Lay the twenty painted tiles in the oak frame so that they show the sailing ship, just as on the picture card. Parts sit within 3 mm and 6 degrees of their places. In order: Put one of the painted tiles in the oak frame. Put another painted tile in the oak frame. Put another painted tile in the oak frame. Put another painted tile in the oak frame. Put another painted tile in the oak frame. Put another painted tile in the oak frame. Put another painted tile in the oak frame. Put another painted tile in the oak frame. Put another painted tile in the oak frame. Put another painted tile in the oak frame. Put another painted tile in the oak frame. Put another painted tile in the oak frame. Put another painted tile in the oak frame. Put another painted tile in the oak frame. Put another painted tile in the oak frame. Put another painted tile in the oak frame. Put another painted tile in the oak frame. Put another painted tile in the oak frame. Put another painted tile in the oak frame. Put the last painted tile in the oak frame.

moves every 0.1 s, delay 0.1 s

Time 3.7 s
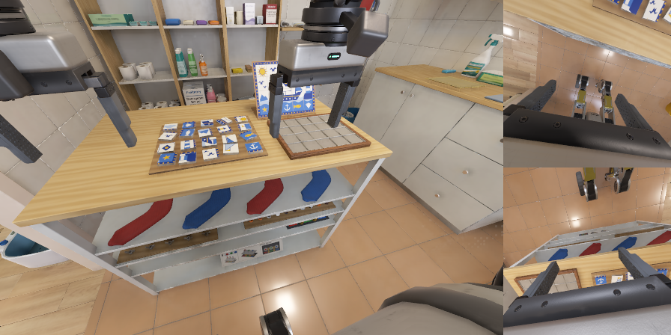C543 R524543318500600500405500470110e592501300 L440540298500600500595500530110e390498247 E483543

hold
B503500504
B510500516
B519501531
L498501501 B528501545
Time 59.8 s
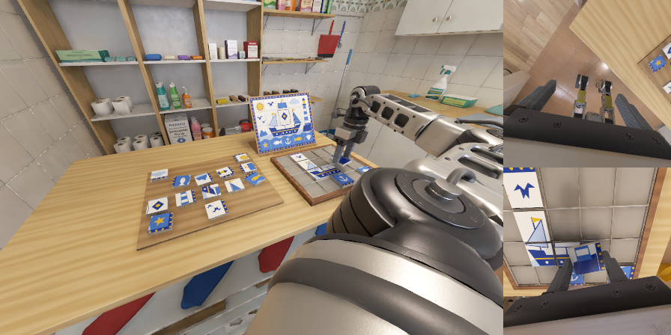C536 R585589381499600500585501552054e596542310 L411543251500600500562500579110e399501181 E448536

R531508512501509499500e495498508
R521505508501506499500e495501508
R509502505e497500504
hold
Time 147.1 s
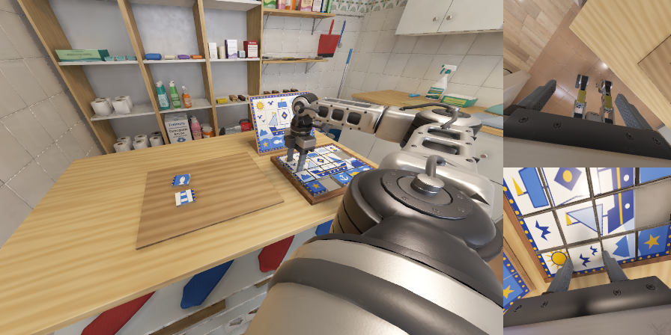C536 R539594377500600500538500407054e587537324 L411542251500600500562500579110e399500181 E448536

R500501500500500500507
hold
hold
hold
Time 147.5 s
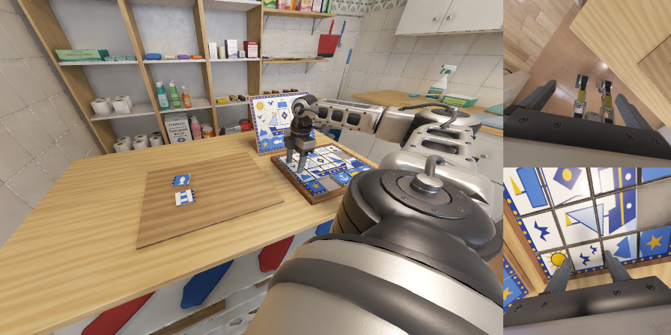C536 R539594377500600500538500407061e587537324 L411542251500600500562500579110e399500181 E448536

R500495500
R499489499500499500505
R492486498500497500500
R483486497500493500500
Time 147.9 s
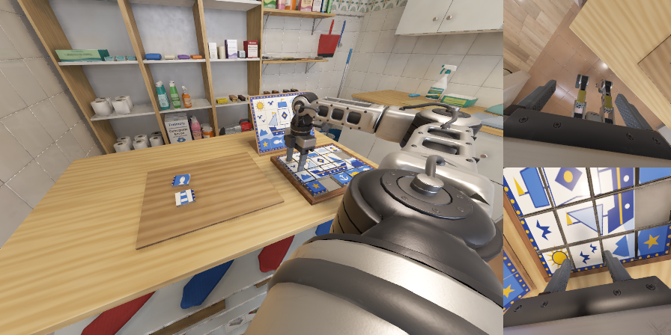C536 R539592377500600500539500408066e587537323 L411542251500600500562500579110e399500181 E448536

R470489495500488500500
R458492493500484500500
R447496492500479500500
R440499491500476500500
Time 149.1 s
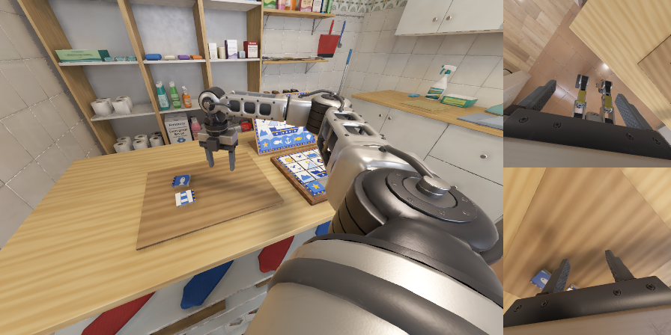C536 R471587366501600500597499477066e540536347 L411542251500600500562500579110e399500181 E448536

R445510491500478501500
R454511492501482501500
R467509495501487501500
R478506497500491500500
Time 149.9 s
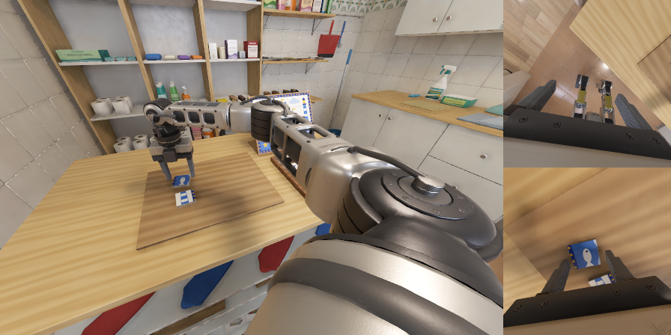C536 R440593361501600500598499519066e510538344 L411542251500600500562500579110e399500181 E448536

hold
hold
R499500501
R497502501
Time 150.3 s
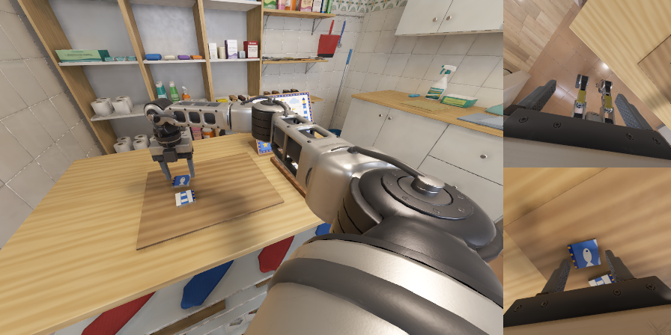C536 R440593361500600500598500519066e510538344 L411542251500600500562500579110e399500181 E448536

R497507501
R498511500
R500509500
R500505500
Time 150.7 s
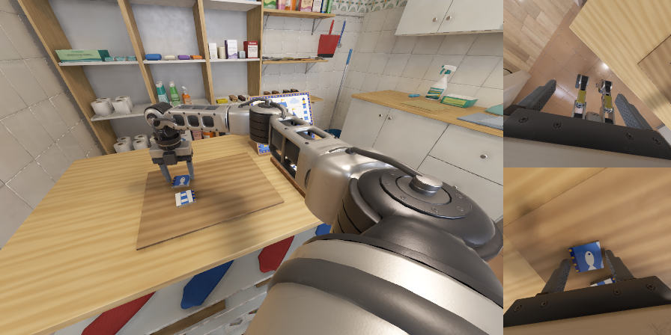C536 R439596361500600500598500519066e509539344 L411542251500600500562500579110e399500181 E448536

hold
R500500500500500500479
R500500500
hold
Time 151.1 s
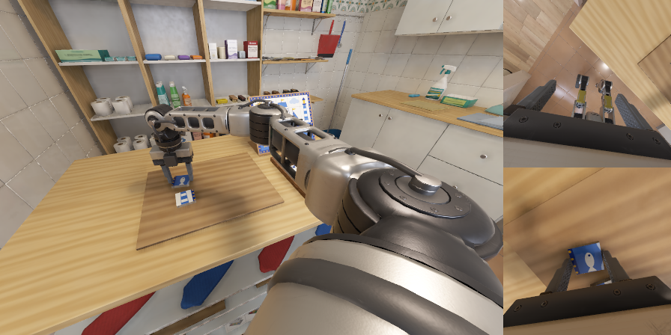C536 R439597361500600500598500519054e509540344 L411542251500600500562500579110e399500181 E448536

hold
R500499500
R500495500
R501489500500499500500
R508486500500496500500
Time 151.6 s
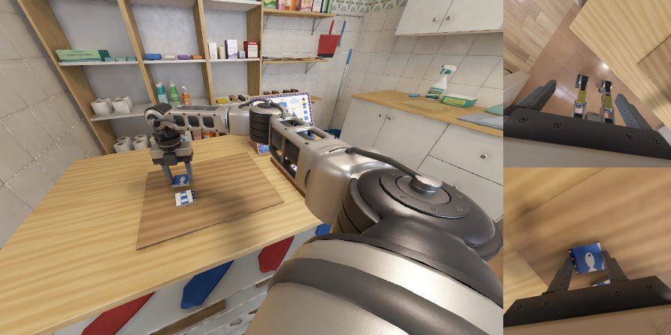C536 R439596361500600500598500519054e509540344 L411542251500600500562500579110e399500181 E448536

R517484499500493500500
R530484499500488500500
R541485498500484500500
R552491497500480500500
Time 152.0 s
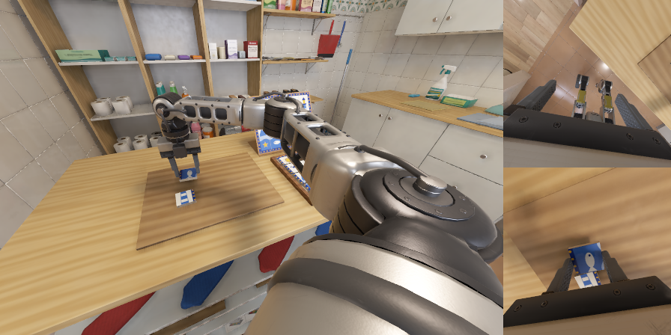C536 R449589361500600500594500533054e517537346 L411542251500600500562500579110e399500181 E448536

R559496497500476500500e560496501
R563499497499475499500
R563500497499475499500
R563500498499474499500
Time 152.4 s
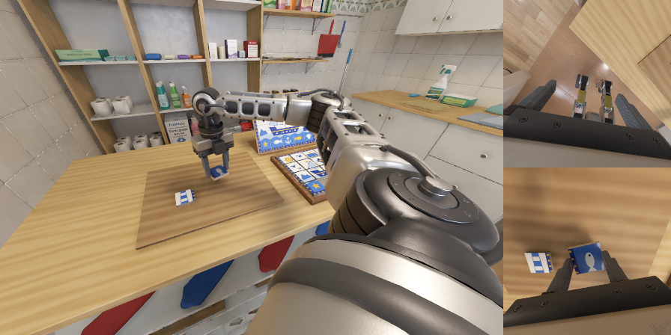C536 R475586359500600500577500564054e543535347 L411542251500600500562500579110e399500181 E448536

R563500497499474499500
R563500497500475500500
R563500497500475500500
R563500497500474499500
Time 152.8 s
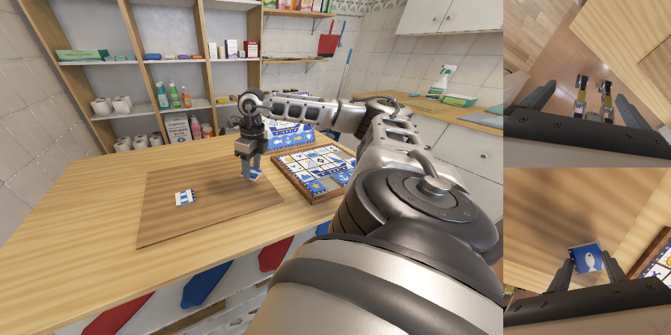C536 R503586358499600501546500589054e569537338 L411542251500600500562500579110e399500181 E448536

R562500498500474499500
R562500498499475499500
R563500497499475500500e535504455
R563500497500474500500e531506454
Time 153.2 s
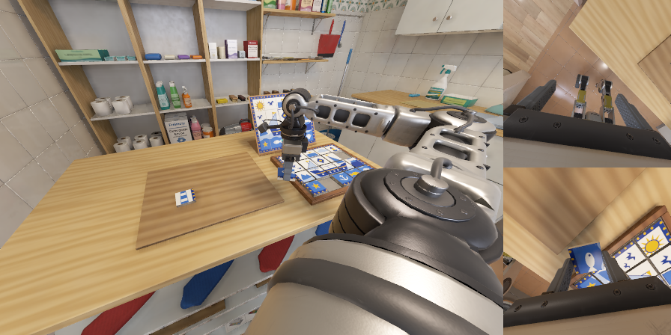C536 R531587357500600500509500600054e589538321 L411542251500600500562500579110e399500181 E448536

R561500497500475499500e524505458
R554504498500478499500e518503463
R546508499500481500500e513501469
R534507499500486500500e508502478
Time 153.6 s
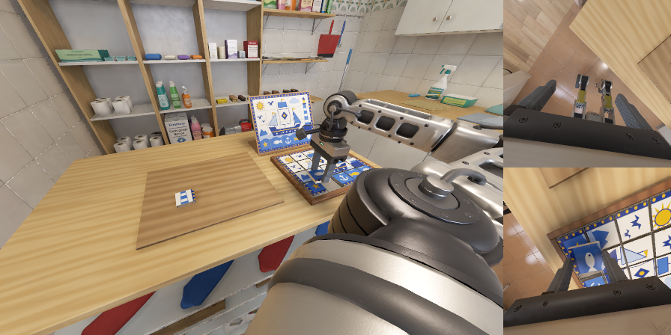C536 R556588356500600500474500597054e601540302 L411542251500600500562500579110e399500181 E448536

R522505499500490499500
R510503500
hold
hold
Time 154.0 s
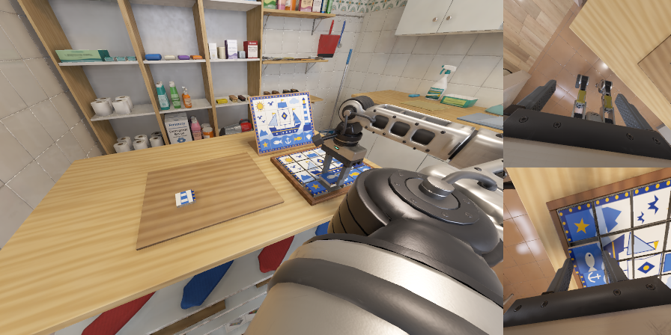C536 R565590356500600500463500593054e603541295 L411542251500600500562500579110e399500181 E448536

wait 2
R500504500
R500509500500499500500
R500509500
R500507500
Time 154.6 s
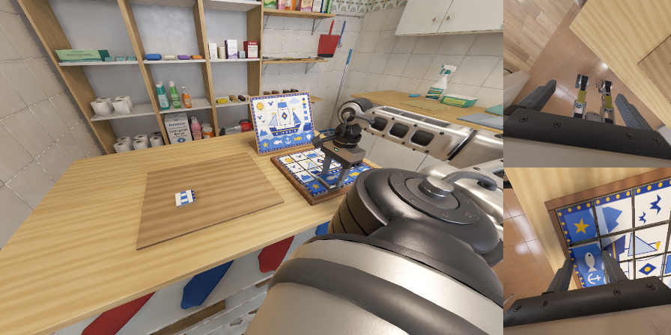C536 R565592356500600500462500593054e603541295 L411542251500600500562500579110e399500181 E448536

R500505500
R500503499500500500510
R500501499500500500507
R500500500
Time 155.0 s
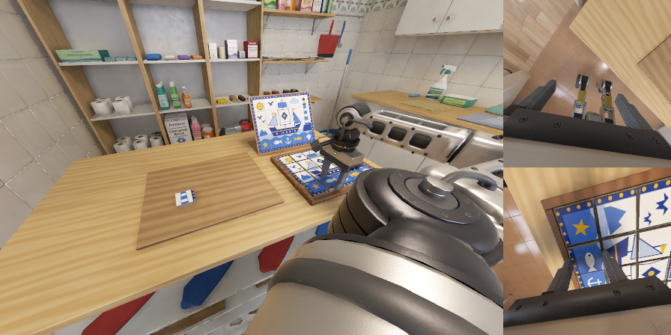C536 R564595355500600500462500592062e603541295 L411542251500600500562500579110e399500181 E448536

hold
R500499500
R500495500
R498490500500500500505
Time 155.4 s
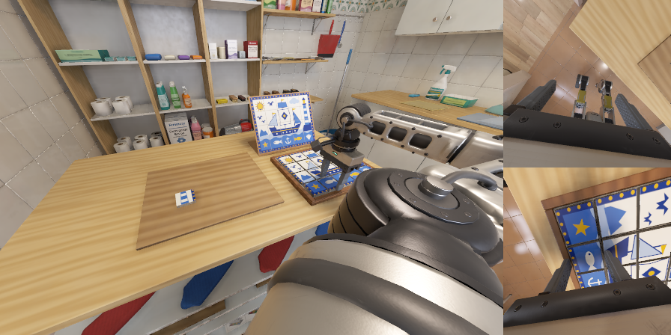C536 R565594355500600500462500592061e603541295 L411542251500600500562500579110e399500181 E448536

R491486499
R482485498
R470489496e495501515
R458493494e492502522
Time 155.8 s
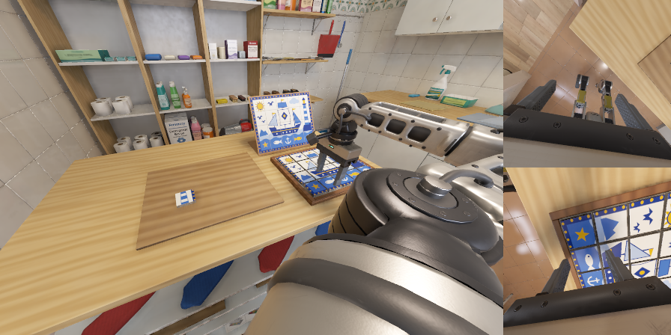C536 R559588355500600500462500593066e603540297 L411542251500600500562500579110e399500181 E448536

R446497493e487498532
R438499492500499500500e478497541
R435500492e474497545
R435500492500499501500e466495546
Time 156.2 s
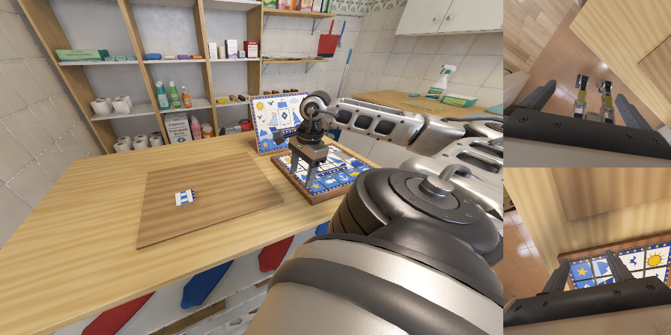C536 R534587352501600500461500592066e596540311 L411542251500600500562500579110e399501181 E448536

R435501491e460497546
R435500491
R435500491
R434500491500499501500
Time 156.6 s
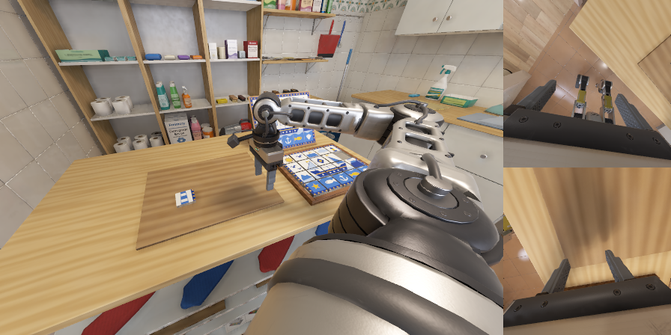C536 R505587348501600500460500592066e578538331 L411542251500600500562500579110e399500181 E448536

R434500492
R435500492500499500500
R435503491e436495516
R436507491500499501500e438498510
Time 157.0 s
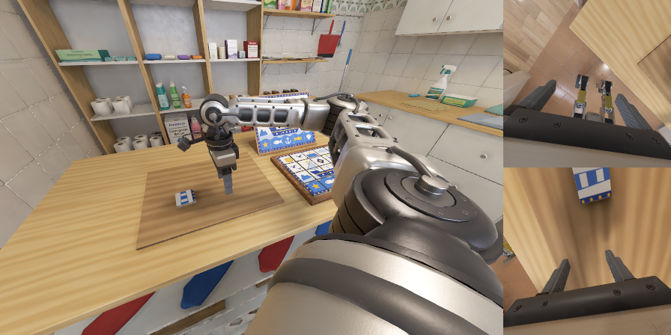C536 R476587344501600500459501591066e551537345 L411542251500600500562500579110e399500181 E448536

R443509493e446502504
R453511494e455504500
R466509496e465503497
R477506498501499501500
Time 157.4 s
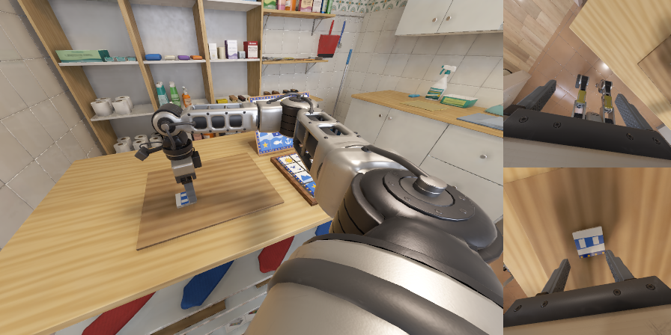C536 R453592340501600499459501591066e526537347 L411543251500600500562500579110e399500181 E448536

R489502500
R497500500
R500500500500500500500
hold
hold
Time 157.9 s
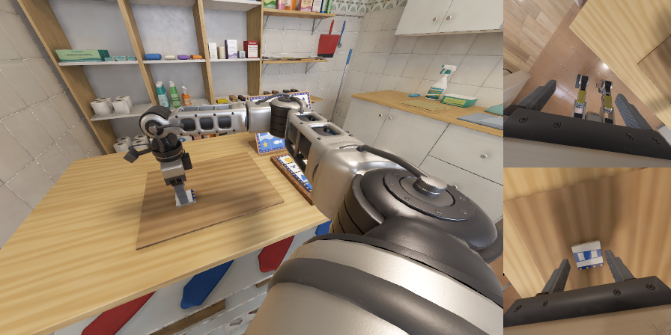C536 R448592340500600500458500591066e520537346 L411542251500600500562500579110e399500181 E448536

R502501502
R503503503
R502508502
R500512500
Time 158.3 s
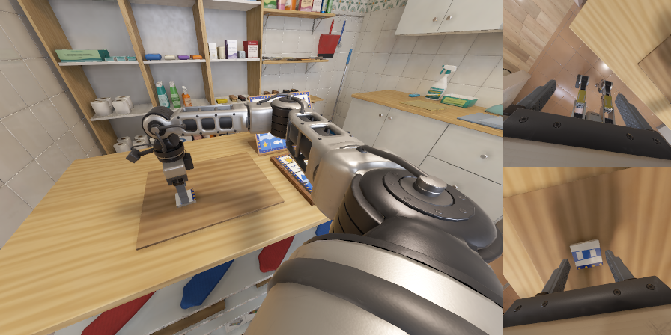C536 R449593341500600500458500591066e521537347 L411542251500600500562500579110e399500181 E448536

R500510500500501500500
R500505500
R500502500
R500501500500500500479
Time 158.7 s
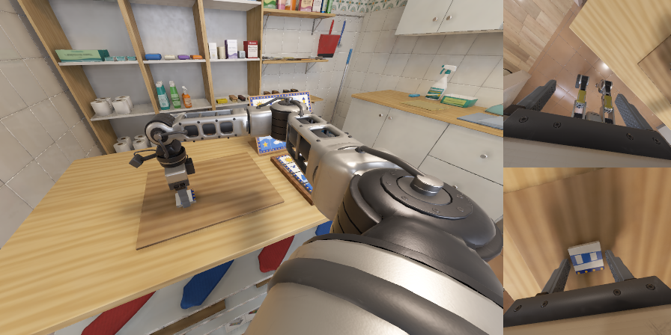C536 R449597341500600500459500591066e521539347 L411542251500600500562500579110e399500181 E448536

hold
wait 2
R500499500
R500495500
R501489500
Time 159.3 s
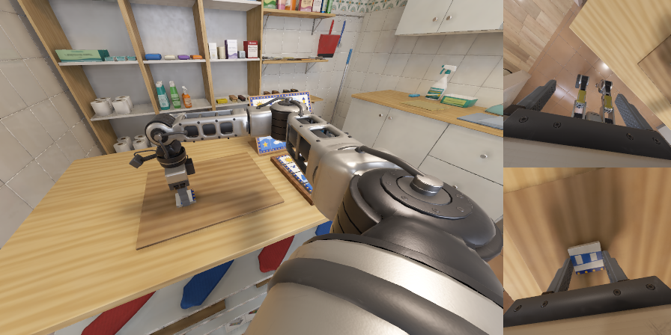C536 R449597341500600500459500591054e521539347 L411542251500600500562500579110e399500181 E448536

R508485503
R516484507
R528484512
R539485516
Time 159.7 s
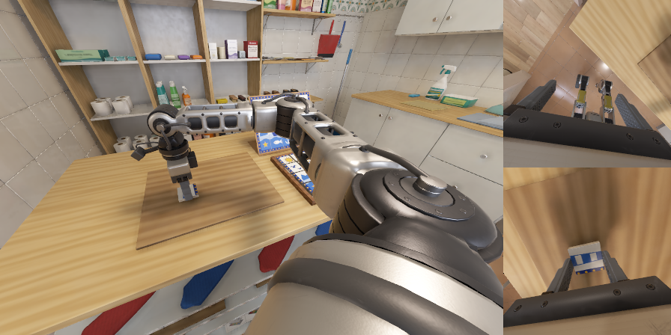C536 R453591342500600500459500591054e525537347 L411542251500600500562500579110e399500181 E448536

R549490520
R556497523
R559500524
R560500524
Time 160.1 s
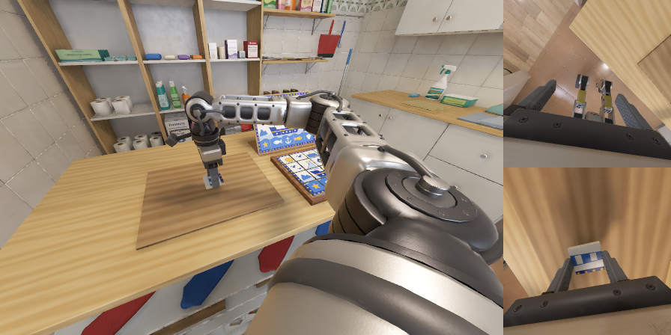C536 R473587351500600500459500591054e545536346 L411542251500600500562500579110e399500181 E448536

R560500525500501499500
R559500525
R559500525500501500500
R559500524
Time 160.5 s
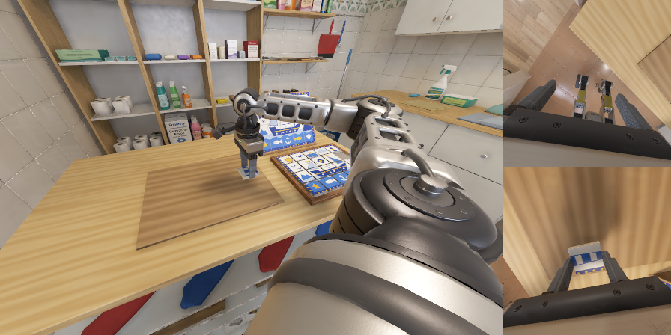C536 R500587362500600500460500592054e568537338 L411542251500600500562500579110e399500181 E448536

R559500524
R559500525
R559500525e521503480 Le500499500
R559500524500501499500e517504483
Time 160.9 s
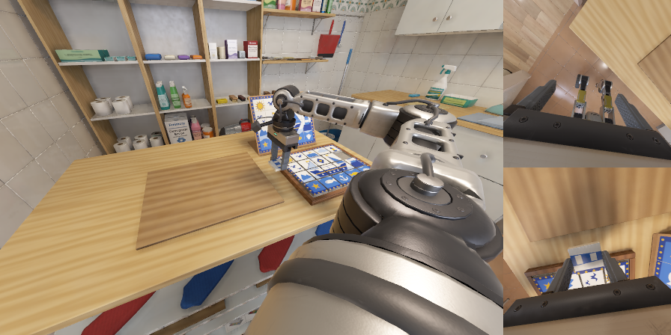C536 R526587373500600500460500592054e583537328 L411542251500600500562500579110e399500181 E448536

R559500524e513502486
R560500524e509501490
R559499525e505501494
R559499525
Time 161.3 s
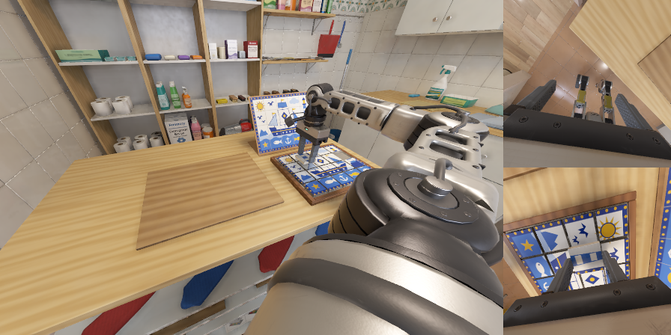C536 R553587384500600500461500592054e589538321 L411542251500600500562500579110e399500181 E448536

R559500525
R557501525501501500500
R551504522
R542507518
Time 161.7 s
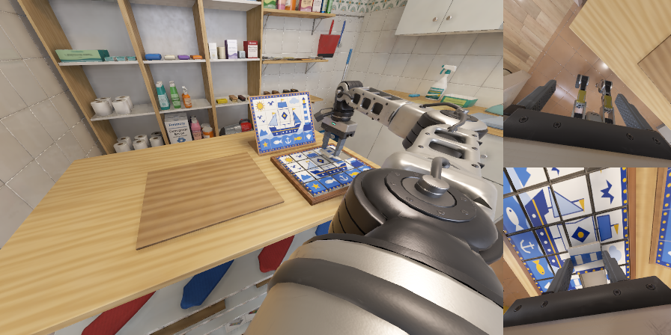C536 R579587394499600500462500593054e587538323 L411542251500600500562500579110e399500181 E448536

R530507514
R520505510
R509503506
hold
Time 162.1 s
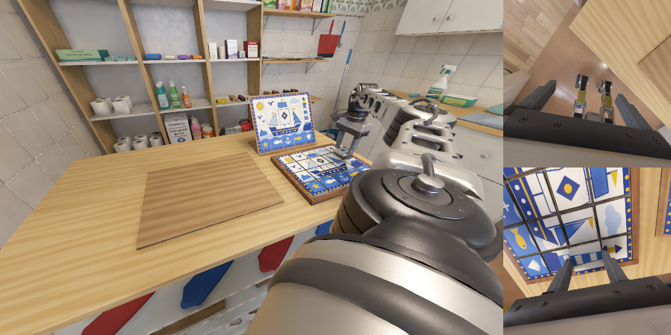C536 R594590400499600500462500593054e581537329 L411542251500600500562500579110e399500181 E448536

hold
hold
hold
hold
R500504500
